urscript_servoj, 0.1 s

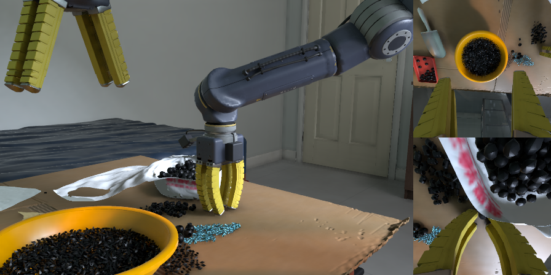R joints 46 -3 -66 40 69 -86 76, 618 11 11, -1 0 -100, -17 -98 0, 18. L joints 52 44 -52 89 105 -121 77, 616 361 275, 0 0 -100, 4 -100 0, 110. Camera 178 694 306, 56 -81 -18, -82 -57 0
servoj([0.8105, -0.0543, -1.1556, 0.6993, 1.1962, -1.4931, 1.3295]) # right
rq_move(213) # right
servoj([0.9056, 0.7724, -0.9154, 1.5537, 1.8250, -2.1032, 1.3525]) # left
rq_move(0) # left

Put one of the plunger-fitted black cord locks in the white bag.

servoj([0.8101, -0.0535, -1.1556, 0.7013, 1.1957, -1.4937, 1.3306]) # right
rq_move(230) # right
